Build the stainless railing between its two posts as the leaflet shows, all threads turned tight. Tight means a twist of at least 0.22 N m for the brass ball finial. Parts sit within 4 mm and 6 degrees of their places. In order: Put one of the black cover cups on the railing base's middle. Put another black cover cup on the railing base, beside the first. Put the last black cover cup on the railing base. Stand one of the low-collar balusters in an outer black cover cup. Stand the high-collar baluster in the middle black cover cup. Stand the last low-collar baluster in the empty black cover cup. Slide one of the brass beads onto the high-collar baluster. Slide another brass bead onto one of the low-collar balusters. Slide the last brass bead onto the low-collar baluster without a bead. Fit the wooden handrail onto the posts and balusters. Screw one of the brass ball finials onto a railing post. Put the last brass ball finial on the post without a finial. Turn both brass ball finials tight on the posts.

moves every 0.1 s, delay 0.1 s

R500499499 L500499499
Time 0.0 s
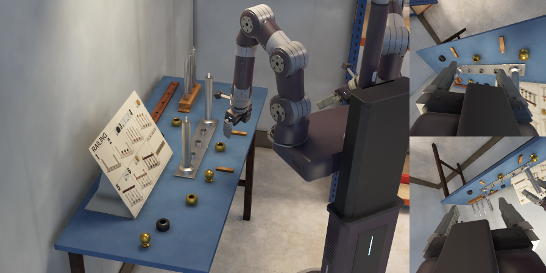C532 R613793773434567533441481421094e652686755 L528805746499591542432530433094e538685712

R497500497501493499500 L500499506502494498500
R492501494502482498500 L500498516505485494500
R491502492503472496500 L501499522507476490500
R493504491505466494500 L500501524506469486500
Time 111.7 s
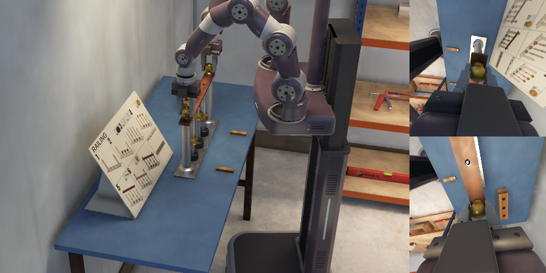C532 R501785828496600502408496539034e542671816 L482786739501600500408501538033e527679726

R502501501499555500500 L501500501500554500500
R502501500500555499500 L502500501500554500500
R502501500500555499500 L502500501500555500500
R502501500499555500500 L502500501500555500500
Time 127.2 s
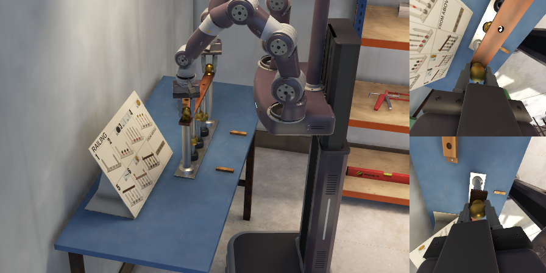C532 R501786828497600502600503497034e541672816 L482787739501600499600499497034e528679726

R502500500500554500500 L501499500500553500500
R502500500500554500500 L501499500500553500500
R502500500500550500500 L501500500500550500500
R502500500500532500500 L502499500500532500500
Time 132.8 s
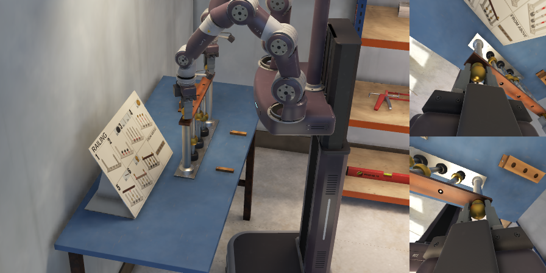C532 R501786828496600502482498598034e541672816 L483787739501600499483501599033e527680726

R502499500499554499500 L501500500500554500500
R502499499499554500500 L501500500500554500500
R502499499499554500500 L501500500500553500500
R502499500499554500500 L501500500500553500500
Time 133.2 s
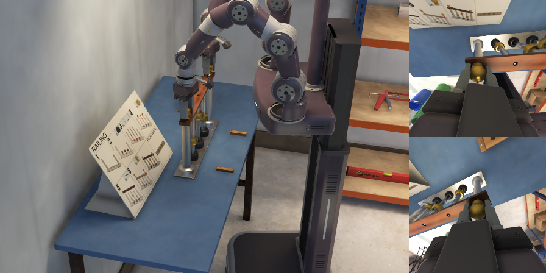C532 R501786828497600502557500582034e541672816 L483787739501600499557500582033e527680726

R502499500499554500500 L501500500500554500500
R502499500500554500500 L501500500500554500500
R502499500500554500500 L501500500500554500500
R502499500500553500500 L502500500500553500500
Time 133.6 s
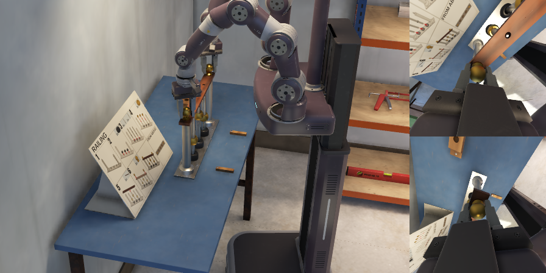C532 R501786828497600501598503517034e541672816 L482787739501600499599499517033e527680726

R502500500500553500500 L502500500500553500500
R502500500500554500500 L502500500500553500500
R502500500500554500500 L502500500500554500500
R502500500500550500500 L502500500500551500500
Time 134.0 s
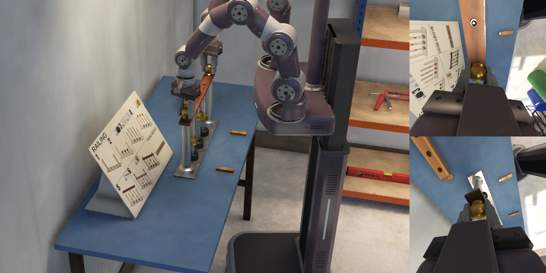C532 R501786828497600501582504442034e541672816 L482787739501600499582499443033e527680726

R502500500500532500500 L502500500500532500500
hold
L502500500500502500500
hold
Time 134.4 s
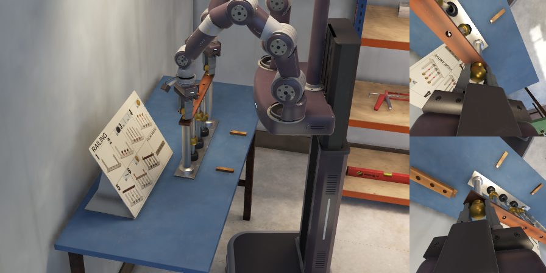C532 R501786828497600502546503411034e541672816 L482788739500600499546499411033e527680726

hold
R502499500500490500512 L502500499500490500513
R502499500500478500500 L502500499500478500500
R501499500500464500500 L502499500500464500500
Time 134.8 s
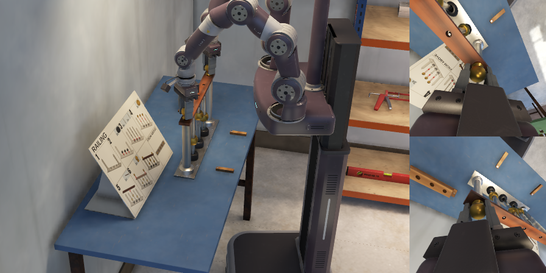C532 R501786828497600501550503413040e541672816 L482788739501600499550499413047e527680726

R500500499500453500500 L502499500500453500500
R500500499500447500500 L501499499500448500500
R501499499500446500500 L501499499500447500500
R501499500500446501500 L502499500500446500500
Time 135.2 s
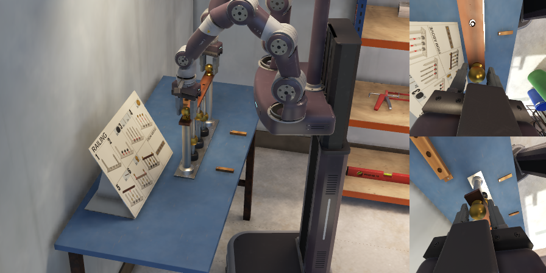C532 R501786828497600501591503460046e541672816 L482788739501600499591499459046e527680726

R501499500500447501500 L502499500500446500500
R502499500500447500500 L502499500500446500500
R502499499500447500500 L501499500500447501500
R501499499500446500500 L501500500500447501500
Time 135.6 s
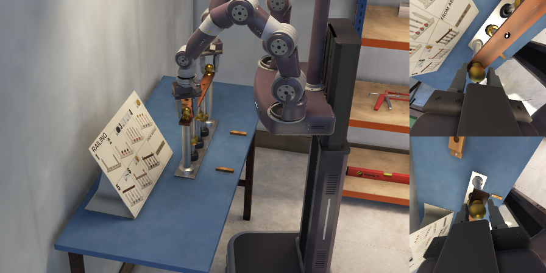C532 R501786828496600501593503536046e541672816 L483788739501600499593499536046e527680726

R501499499500446500500 L502500500500447500500
R501499500500446500500 L502499501501446500500
R501499500500447500500 L501499501501447500500
R501499500501447500500 L501499500500447500500
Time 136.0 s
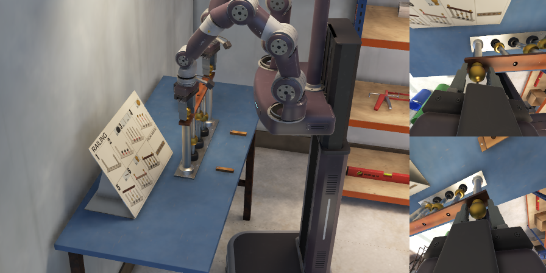C532 R501786828497600501539500592046e541672816 L483788739500600499540500592046e528680726

R501500500501447501500 L501499500500446500500
R502500499500447501500 L500499500500447500500
R502499499500447500500 L500499500500447500500
R501499500500446500500 L501499500500447500500
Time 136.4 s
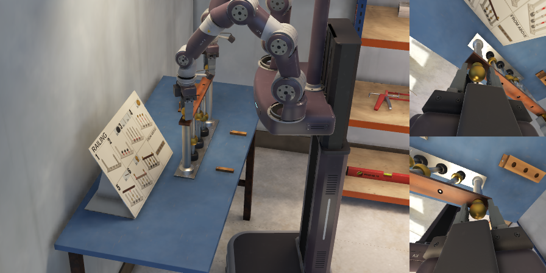C532 R501786828496600501464497593046e541672816 L483788739501600499464501593046e527680726

R501499500500446500500 L501499500500446500500
R501499500500446500500 L500500500500446501500
R501499500501446500500 L500500500500447501500
R501499500501446501500 L501499499501447500500
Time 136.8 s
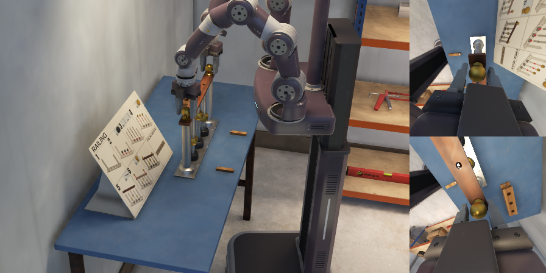C532 R501786828497600501408497540046e541672816 L482788740501600499408501540046e527680726

R501499499500447501500 L501499499501447500500
R501499499500447500500 L500499499500446500500
R501499500500447500500 L500499499500447500500
R501499500500446500500 L501499499500447500500
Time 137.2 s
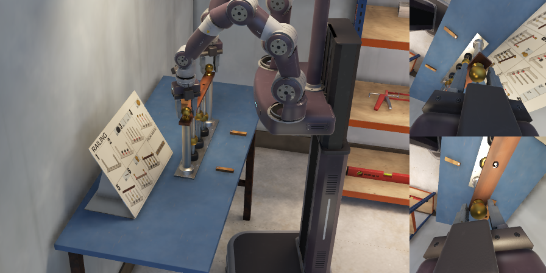C532 R501786828497600501407497463046e541672816 L482788740501600500407501463046e527680726

R501499500500450500500 L501499499500450500500
R501499499500468501500 L501499499500468500500
hold
L502499499500498501500
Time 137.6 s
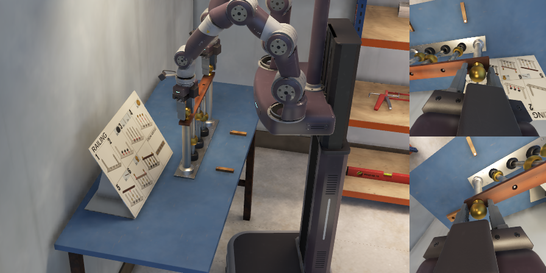C532 R501786828497600501450499413046e541672816 L482788739501600500449501414046e527680726

hold
hold
R501500500500510500460 L501500500500510500460
R501500500500521500460 L501500500500522500460
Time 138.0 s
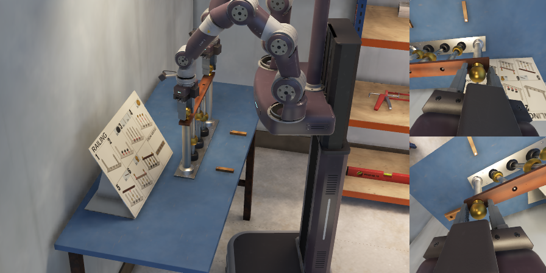C532 R501786828496600501451499413046e542672816 L482788739500600500450500413046e527680726

R502499500500535499466 L501499500499536500464
R502499500500547499500 L501499500499547500500
R502499500500553500500 L501499501500552500500
R502499500500554500500 L501499501500554500500
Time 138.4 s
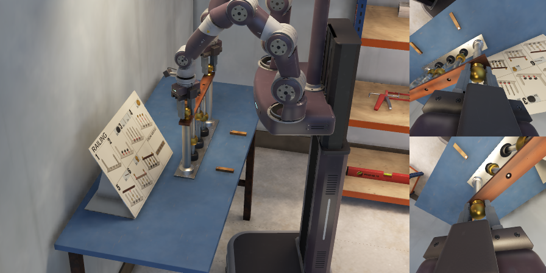C532 R501786828497600501417498445033e541673816 L482788739501600499416500446033e527680726

R502499500500554500500 L501499501500554500500
R502499500500554500500 L501499501500554500500
R502499500500554500500 L502499501500553500500
R502499500500554500500 L502499501500553500500
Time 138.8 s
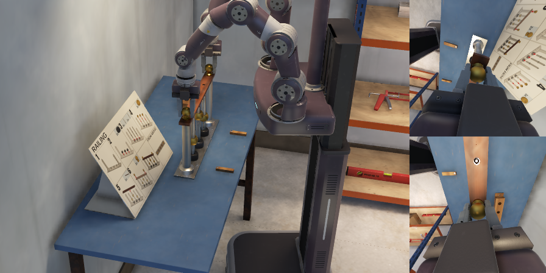C532 R501786828496600501402496520033e541672816 L482788739501600499402501522033e527680726

R502499500500554500500 L502499501500554500500
R502499500500554500500 L502499501500554500500
R502499500499554500500 L502499501500554500500
R502499500499554500500 L502499501500553500500
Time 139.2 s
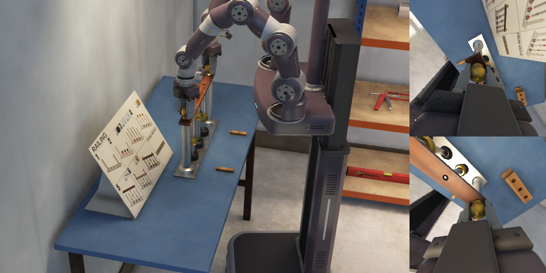C532 R501786828496600502446496584033e541672816 L482788739500600499447501585033e528680726

R502499500499553500500 L502499501500553500500
R502499500499553499500 L502499500500553500500
R502499500499554500500 L503499500500554500500
R502499500499554500500 L503499500500554500500
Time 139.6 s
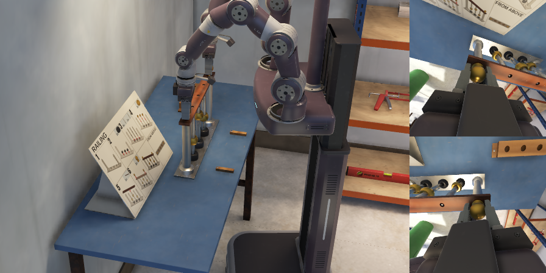C532 R501786828496600502521499598033e541672816 L482788739500600500522500598033e528680726

R502499500500553500500 L502499500500553500500
R502499500500554500500 L502499500500553500500
R502499500500554500500 L502499500500554500500
R502499500500554500500 L502499499500554500500
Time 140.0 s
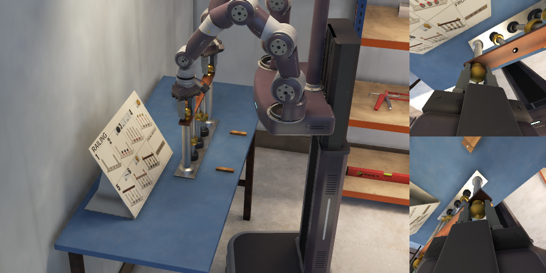C532 R501787828497600502584502554033e541672816 L482788739501600500584500554033e528680726

R502499500500554500500 L502500499500554500500
R502500500500554500500 L502500500500554500500
R502500500500555500500 L502500500500554500500
R502500501500555500500 L502499500500555500500
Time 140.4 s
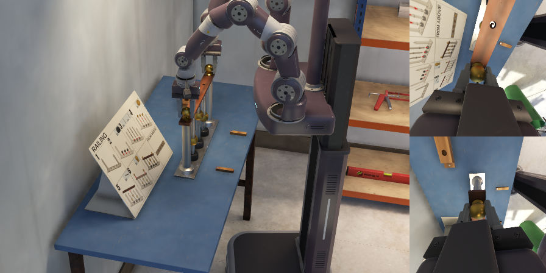C532 R501787828497600502598503479034e541672816 L482788739501600500598499479034e527680725

R502499500500555500500 L502499500500555501500
R501499500500550500500 L501499500500551501500
R501499499500532500500 L501500499500533500500
R501499500500513500500 L501500499500513500500
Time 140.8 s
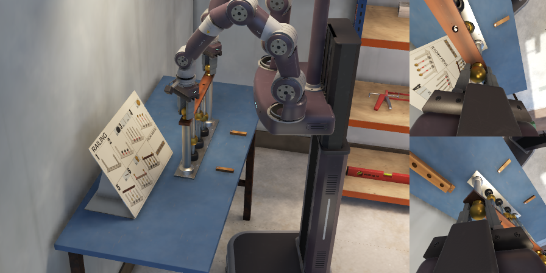C532 R501787828497600501556503417034e541672816 L482788739501600500555499417034e527680726

hold
hold
L502500499500500500523
hold
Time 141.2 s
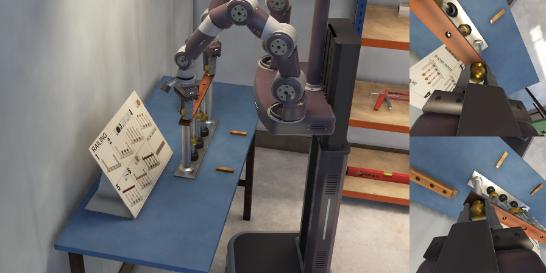C532 R501787828497600501546503411033e541673816 L482788739501600500546499411033e527680726

hold
hold
R501499500500501500500 L500496500
R501499500500509500500 L501484500
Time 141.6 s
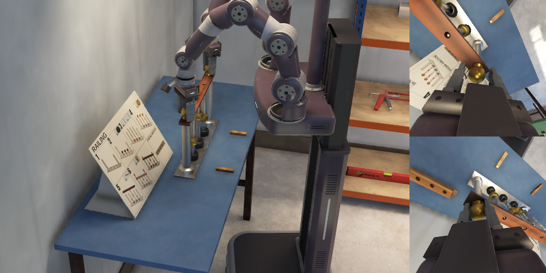C532 R501787828497600501545503411033e541673816 L482788739501600500546499411056e527680726

R501499499500521500500 L501470500
R501499500500536500500 L501460500
R501499500500544500500 L501458500
R500499500500530500500 L502466500
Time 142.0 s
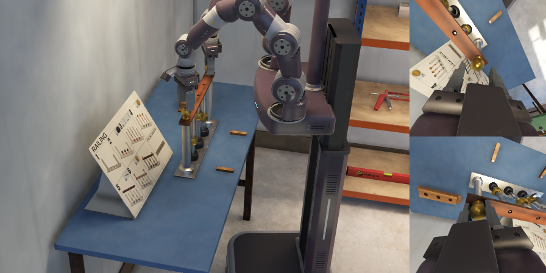C532 R501787828497600501510502401034e541673816 L482775739500600500546500411056e533675724

R501499500500512500500 L501476500
L501487500
hold
hold
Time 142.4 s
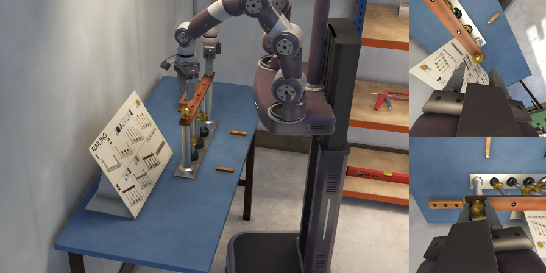C532 R501787828497600502493501400033e541673816 L482766739501600500546499411056e538672722

hold
hold
R501499500500501500523
hold
hold
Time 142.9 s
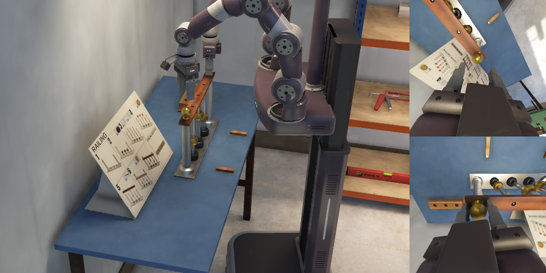C532 R501787828497600501492501400056e541673816 L482767739501600500546499411056e537672722

hold
R501497500
R501485500
R500471499
R501461499
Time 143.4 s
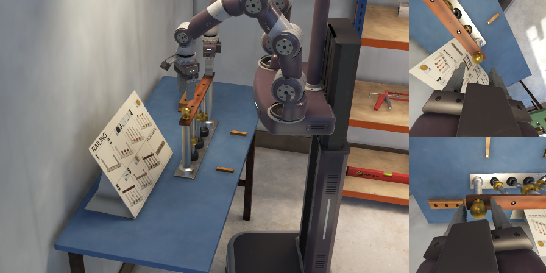C532 R501784829496600502491501400056e543671815 L482767739501600500546499411056e537672722

R501459499499499500500
R501466499
R500476500
R500487500
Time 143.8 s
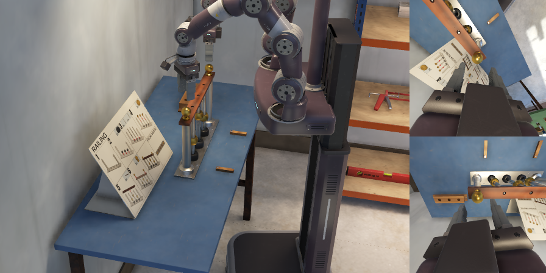C532 R501769828496600501492501400056e554667812 L482767739501600500546499411056e537672722

hold
hold
hold
R501503500500492500492
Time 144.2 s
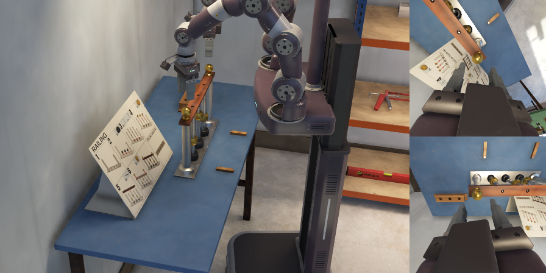C532 R501765828496600501492501400056e556666811 L482767739501600500546499411056e537672722

R501507500500484500500
R501512500500480500500e491501503
R501515500500480501500e489501504
R501518500500480501500e487503504
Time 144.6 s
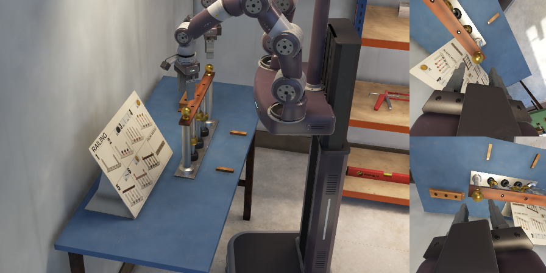C532 R501768829497600501511501401048e553667812 L482767739501600500546499411056e537672722

R501519500500481500500e486505504
R501519499500481500500e486506504
R501518499500480501500e487506504
R501516500500480501500e488506504
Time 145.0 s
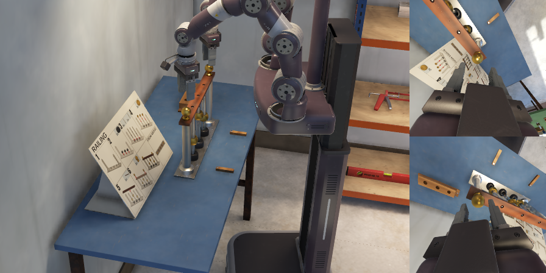C532 R501777829497600501539502408048e547668814 L482767739501600500546499411056e537672722

R501514500501481501500e489506504
R501512500501481500500e490505503
R501509500500480500500e492504503
R500506500500480501500e495503502
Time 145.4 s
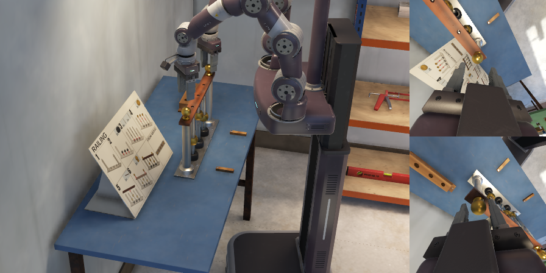C532 R501784829497600501564503423048e542671816 L482767739501600500546499411056e537672722

R501503500500482501500e497502501
R501501499500488500500
hold
hold
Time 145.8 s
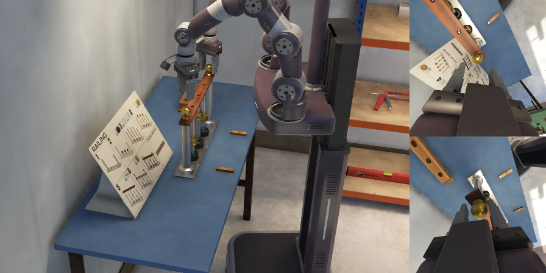C532 R501786829497600501581503442048e540672816 L482767739501600500546499411056e537672722

R501499500
R501499500500502500460
R502499500500510500460
R502499500500520500462
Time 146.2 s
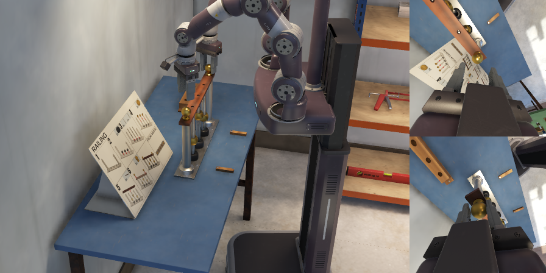C532 R501786828497600500580502440033e540672816 L482767739501600500546499411056e537672722

R500499501500530501500
R500499501500537500500
R500499501500541500500
R500499501500541500500
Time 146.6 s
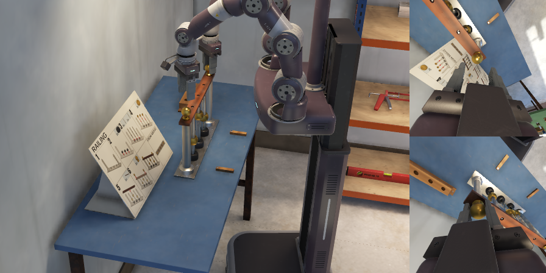C532 R501786829496600501547502412034e541672816 L482767739501600500546499411056e537672722

R499499501500541499500
R500500501500539499500
R500500502500525500500
R500500502
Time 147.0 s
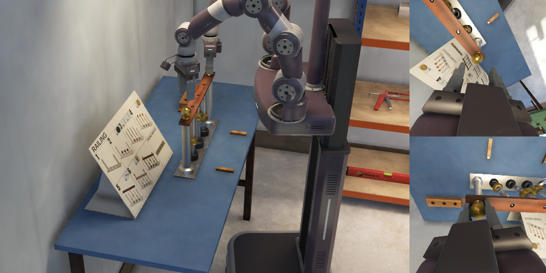C532 R501786828496600501494501400034e541672816 L482767738501600500546499411056e537672722

hold
R500499502500502500500
hold
L500499501
R500499502500502500523
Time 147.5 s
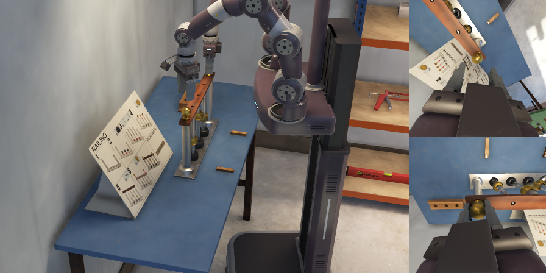C532 R501786828497600501491501400033e541672816 L482767739501600500546499411056e537672722

hold
hold
hold
R501497499
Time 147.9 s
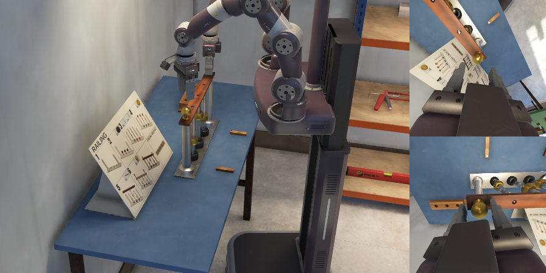C532 R501786829497600501490501401056e541672816 L482767739501600500546499411056e537672723

R501485499
R501471499
R501461499
R501459499500499500500
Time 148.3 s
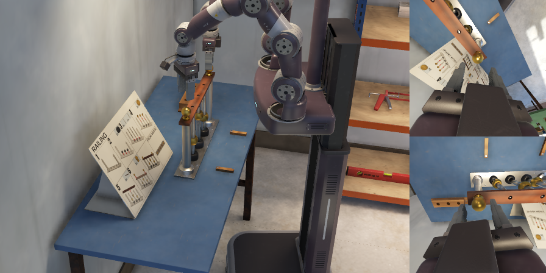C532 R501778829496600501489501401056e545669815 L482767739501600500546499411056e537672723

R501466500
R500476500
R500487500499500500500
hold
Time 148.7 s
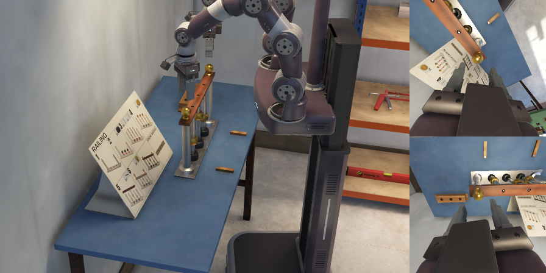C532 R501765829496600501490501401056e555666812 L482767739501600500546499411056e537672722

hold
hold
R501499499
hold
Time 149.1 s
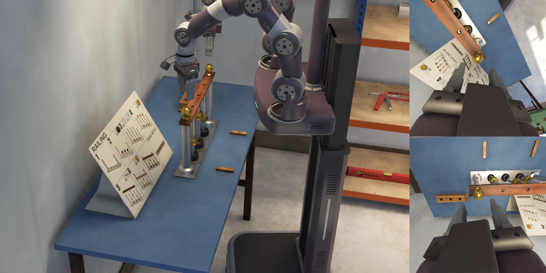C532 R501765829496600501490500401056e556665812 L482767739501600500546499411056e537672722

hold
hold
hold
hold
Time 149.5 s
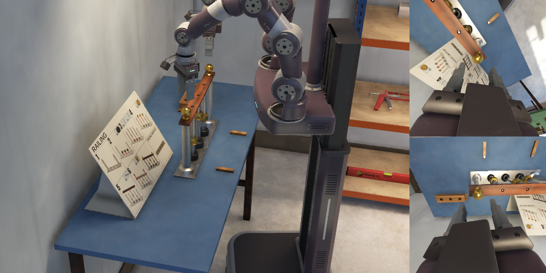C532 R501765829496600501490500401056e556665812 L482767739501600500546499411056e537672722

done
